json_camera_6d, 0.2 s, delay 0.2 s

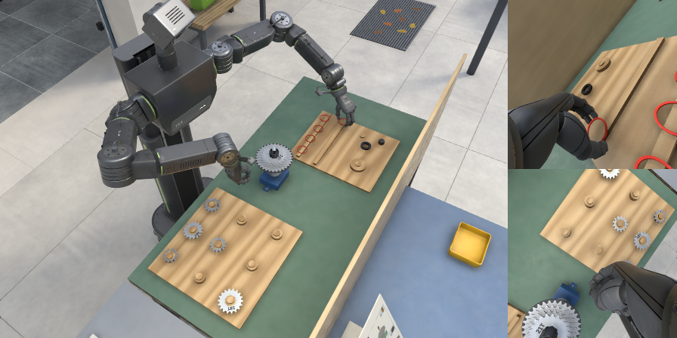R -13 5 1359, 56 -14 81, -34 86 38, 1, tips 18 55 92, 17 69 105, 3 70 105, -8 27 57, -17 28 51. L 369 -199 1702, 6 64 77, -60 -59 54, 37, tips 13 -14 104, 20 -64 105, 5 -64 105, -8 -35 51, -18 -33 46. Base. Camera 1259, -4 -62 -78
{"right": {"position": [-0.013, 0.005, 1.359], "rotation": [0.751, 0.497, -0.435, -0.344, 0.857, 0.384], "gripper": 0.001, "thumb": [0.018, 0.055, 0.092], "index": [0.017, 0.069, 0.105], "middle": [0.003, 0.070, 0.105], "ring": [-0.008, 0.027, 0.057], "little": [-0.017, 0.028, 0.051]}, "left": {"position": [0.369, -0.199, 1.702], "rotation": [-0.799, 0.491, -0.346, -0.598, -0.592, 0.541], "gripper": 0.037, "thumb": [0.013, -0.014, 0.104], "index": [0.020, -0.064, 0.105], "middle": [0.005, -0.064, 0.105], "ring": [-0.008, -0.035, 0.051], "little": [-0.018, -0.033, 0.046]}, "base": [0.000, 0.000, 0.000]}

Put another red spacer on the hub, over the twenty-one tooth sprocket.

{"right": {"position": [-0.013, 0.005, 1.359], "rotation": [0.751, 0.496, -0.437, -0.342, 0.857, 0.385], "gripper": 0.001, "thumb": [0.017, 0.055, 0.092], "index": [0.018, 0.068, 0.105], "middle": [0.003, 0.069, 0.105], "ring": [-0.008, 0.027, 0.057], "little": [-0.016, 0.028, 0.052]}, "left": {"position": [0.369, -0.206, 1.694], "rotation": [-0.800, 0.491, -0.346, -0.597, -0.593, 0.540], "gripper": 0.022, "thumb": [0.013, -0.020, 0.104], "index": [0.020, -0.062, 0.105], "middle": [0.005, -0.061, 0.104], "ring": [-0.008, -0.035, 0.051], "little": [-0.018, -0.033, 0.046]}, "base": [0.000, 0.000, 0.000]}
